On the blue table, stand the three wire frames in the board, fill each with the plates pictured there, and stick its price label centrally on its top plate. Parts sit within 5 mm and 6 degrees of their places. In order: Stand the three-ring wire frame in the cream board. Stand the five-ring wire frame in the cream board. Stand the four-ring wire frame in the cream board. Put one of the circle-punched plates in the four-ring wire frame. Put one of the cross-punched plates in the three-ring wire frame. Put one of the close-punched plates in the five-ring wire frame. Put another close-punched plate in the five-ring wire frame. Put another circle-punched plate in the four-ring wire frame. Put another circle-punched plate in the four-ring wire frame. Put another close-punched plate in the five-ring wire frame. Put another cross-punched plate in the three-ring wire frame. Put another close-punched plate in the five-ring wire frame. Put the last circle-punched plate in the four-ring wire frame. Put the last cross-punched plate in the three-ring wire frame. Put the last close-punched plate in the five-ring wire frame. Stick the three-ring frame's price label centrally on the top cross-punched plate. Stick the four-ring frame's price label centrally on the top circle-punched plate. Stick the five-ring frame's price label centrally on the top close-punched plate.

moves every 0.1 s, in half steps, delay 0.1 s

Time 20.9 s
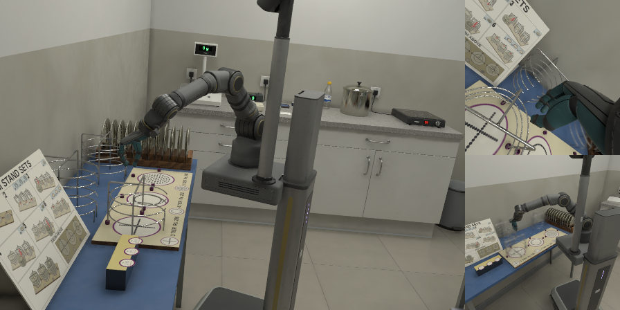C517 R430619606504600503401503515014t513526605i518552606m503553605e504556664

R393482628504516491500
R391486637503516494500
R388488646502516495500
R392490653501516497500
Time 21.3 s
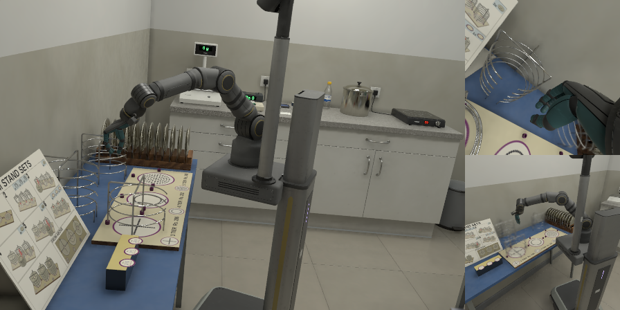C517 R413616626509600505403508524014t513526605i518552606m503553605e496556669

R395490658499514498500
R399490658500514500500
R403492661499512503500
R410492657498510505500
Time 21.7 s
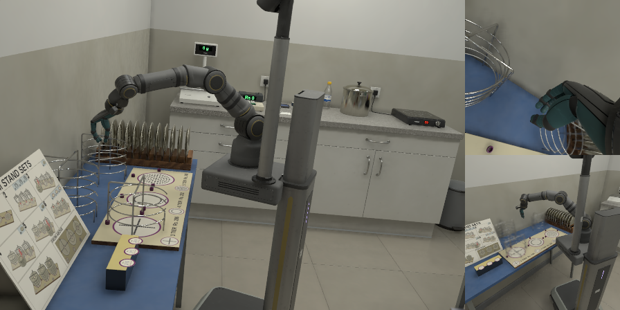C517 R396615651511599504406509532014t513526605i518552606m503553605e488558677

R415492654497510508500
R425492647497508511500
R432492639497508511500
R441492625497506511500
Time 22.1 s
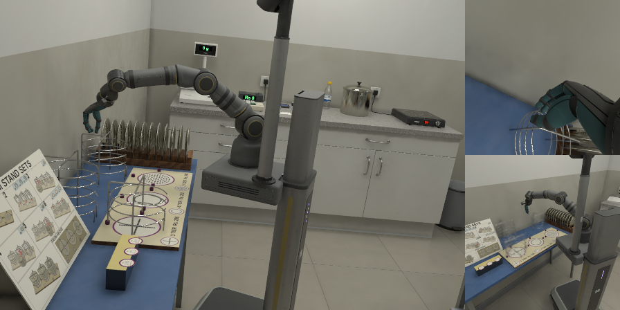C517 R382614675507600502407506536014t513526605i518552606m503553605e481561686

R450492612498504510500
R460494593498502510500
R471496569
R481496546
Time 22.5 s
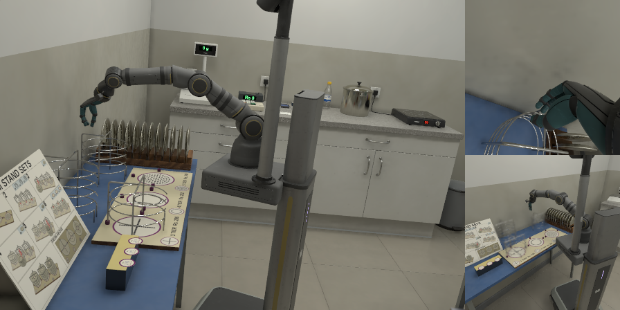C517 R374613692502600500408502538014t513526605i518552606m503553605e477564693

R490498525499500503500
R497498511
hold
hold
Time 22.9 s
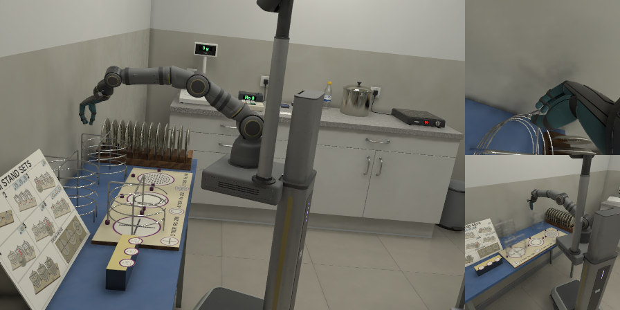C517 R372612697500600500408500538014t513526605i518552606m503553605e476566696

hold
hold
R503498501
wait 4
B500502504
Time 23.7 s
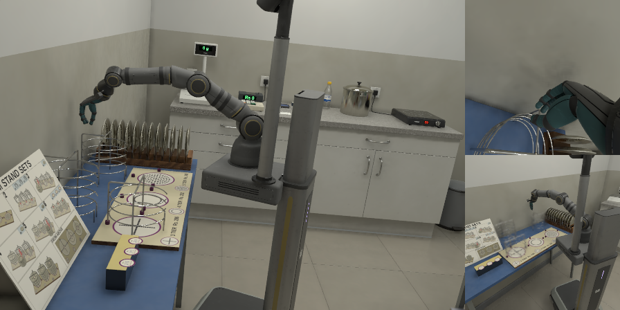C517 R372612696500600500408500538014t513526605i518552606m503553605e476565696

B499509516
B497518533
B495527550
B493534563
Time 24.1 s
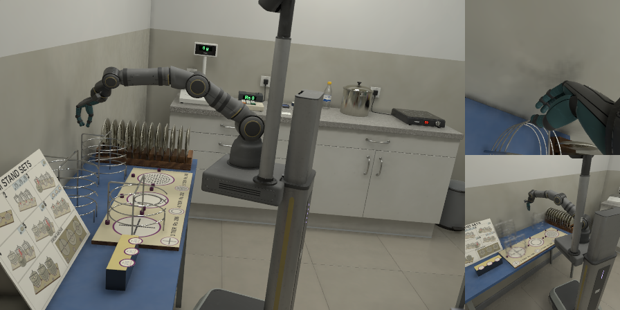C517 R372612682500600500406500533014t513526605i518552606m503553605e475565690

B492538571
B491539574
B492537570
B494532560
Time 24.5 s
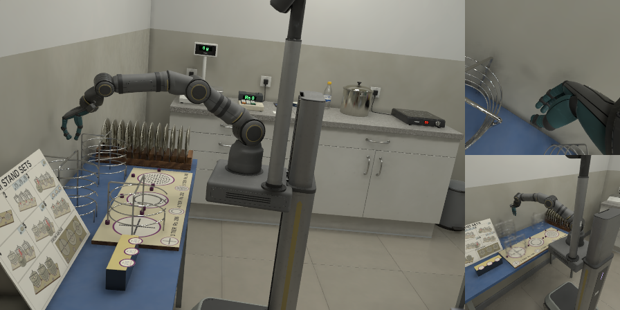C517 R376612634500600500401500514014t513526605i518552606m503553605e476565663

B496525546
B497515529
hold
hold
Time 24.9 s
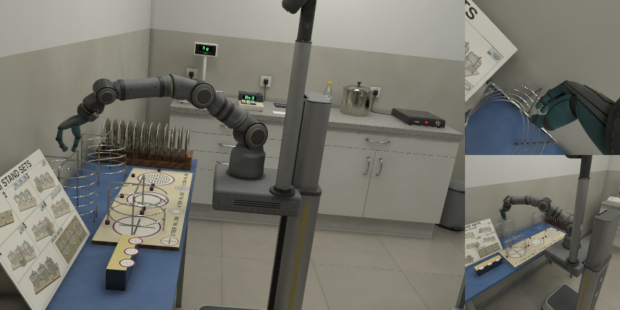C517 R383612606500600500400500503014t513526605i518552606m503553605e480565643

hold
hold
hold
hold
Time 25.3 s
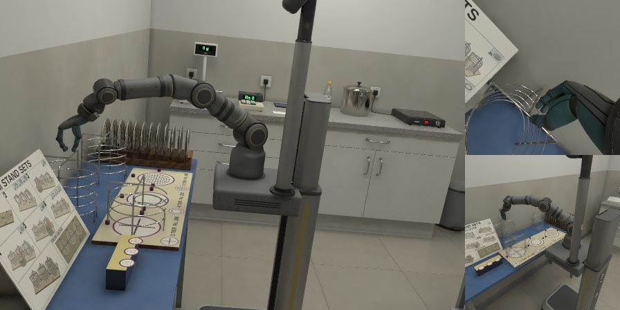C517 R383612606500600500400500503014t513526605i518552606m503553605e480565643

hold
R502514498
R501530494
R501540494
R502540498t500503500i500496500m500498500
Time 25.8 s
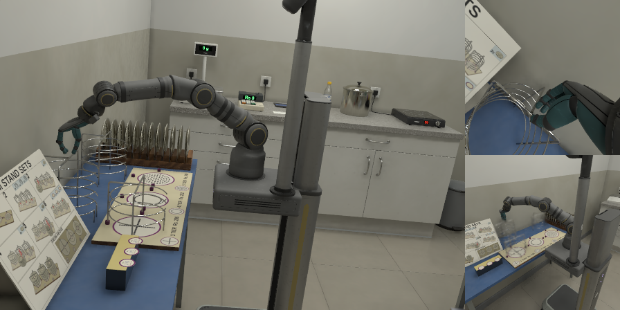C517 R383615606500600500400500503014t513526605i518552606m503553605e480565643

R502532500t500505500i500494500m500495500
R500524502t500505500i500494500
R500516502t500505500i500493500m500495500
R500510502t500505500i500499499m500495500
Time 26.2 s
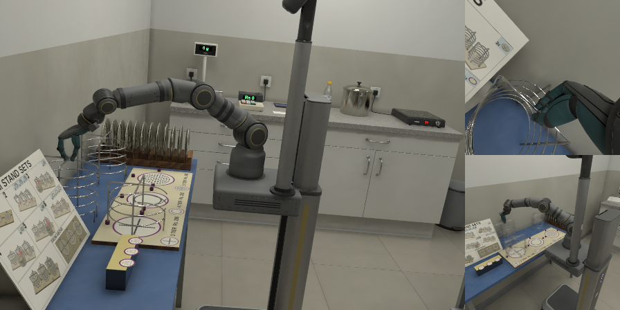C517 R383620605500600500400500503005t513531605i518547606m503549605e480566642

Rt500505500m500495500
Rt500504500m500495500
Rt500504498i500494499m500499499
Rt500505498i499492499
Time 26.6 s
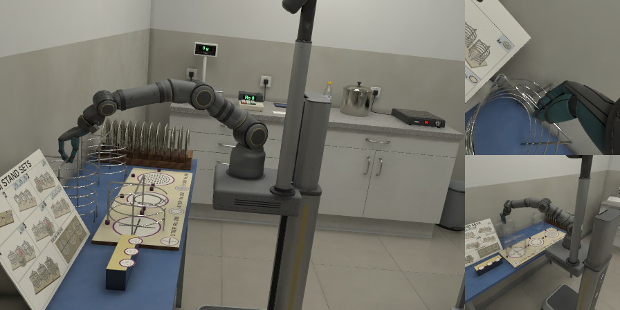C517 R384621605500600500400500503000t513535605i518546605m503544606e480566642

hold
Rt500505498i499493498m500499499
R496496502
R490490503t501506498m500499500
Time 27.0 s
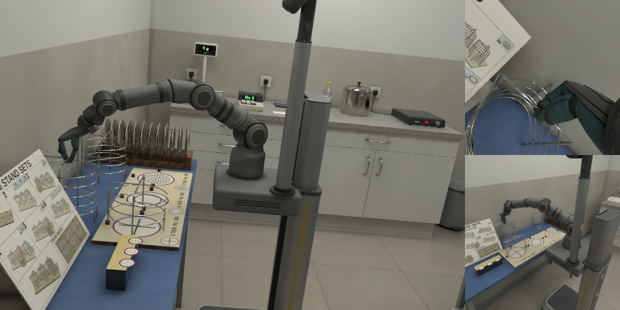C517 R383621605500600500400500503000t513535604i518544606m503544604e480566642

R484486504t501504499i500495499m500501501
R482484502
R484484502t501505498
R490484501t501507498m501499500
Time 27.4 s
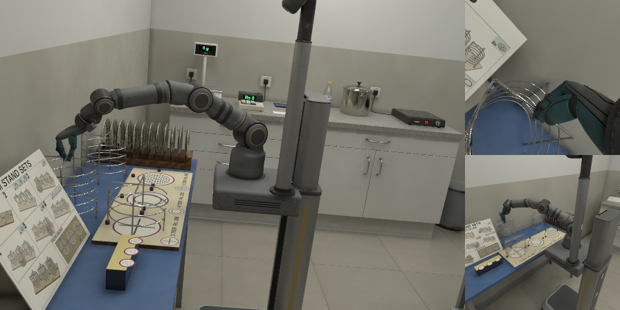C517 R381620605501600500400500503000t512533605i518543606m503544605e478569642

R496486502
R500486502i499496498m500498499
R500488502t503508498m500499499
R500488502
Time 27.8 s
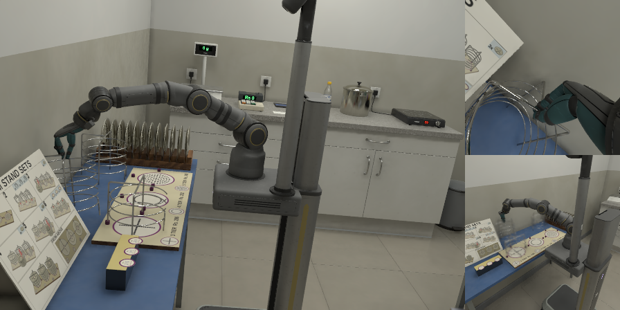C517 R380618605500600500400500503000t512533605i518542605m504544605e477571642

R503480508
R508468515
R513454529
R521450540
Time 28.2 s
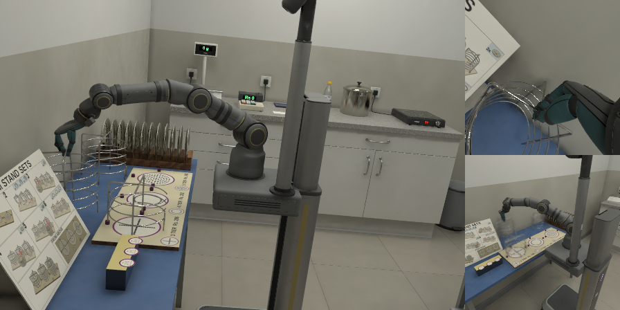C517 R381615606500600500400500503000t512533605i518542605m504544605e478570642

R531458559
R545472579
R560484602500502500500
R572492619
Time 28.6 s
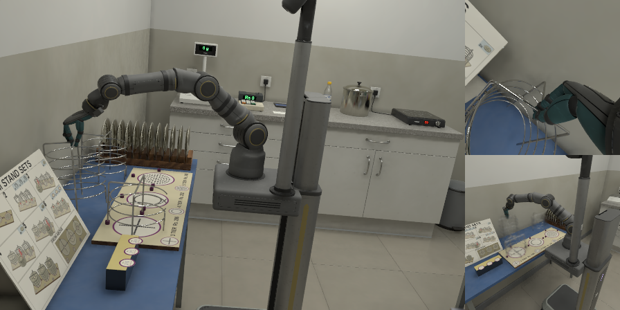C517 R386610616500600500400500503000t512533605i518542605m504544605e483559647

R583494630
R592496639500502498500
R598496642500502498500
R600496642t504509497
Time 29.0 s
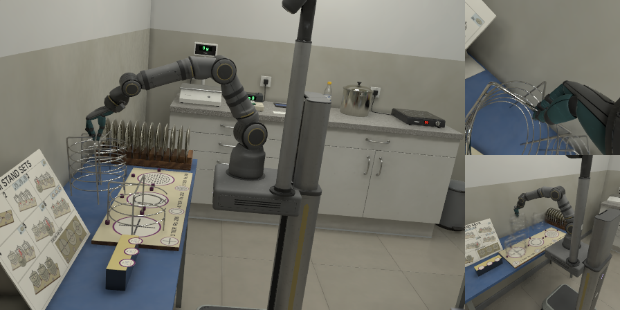C517 R398609636499600500400499504000t512533605i518542605m504544605e497545657

R600496640500502498500
R596496636500504498500
R591496635
R585496633
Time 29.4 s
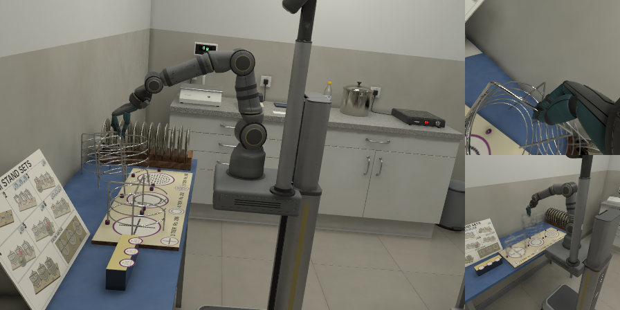C517 R414609658499600499400499505000t512533605i518542605m504544605e513538666

R577496632
R567496633502502498500
R557494629
R546496624500504500500
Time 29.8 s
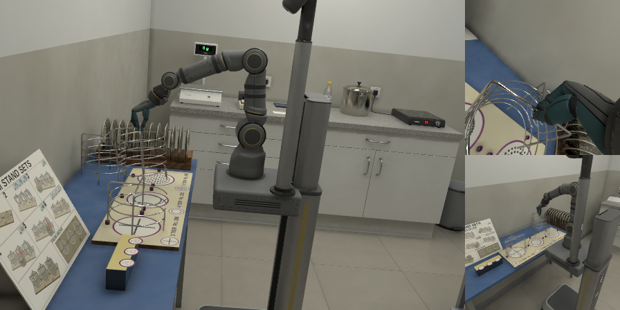C517 R427609679500600500400500506000t512533605i518542605m504544605e525536670

R535496615
R524496608
R514498593
R508502574
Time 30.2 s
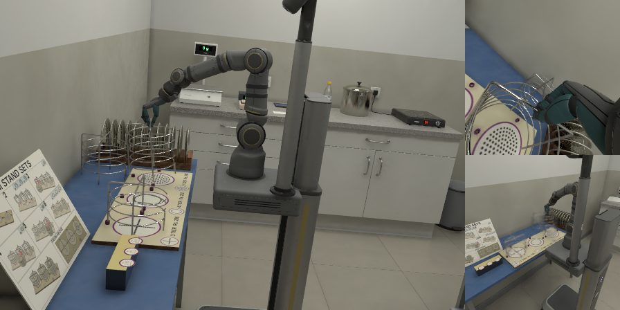C517 R433609698500600499400500508000t512533605i518542605m504544605e528536672

R504508554
R502508538
R501508524502502500500
R500504514
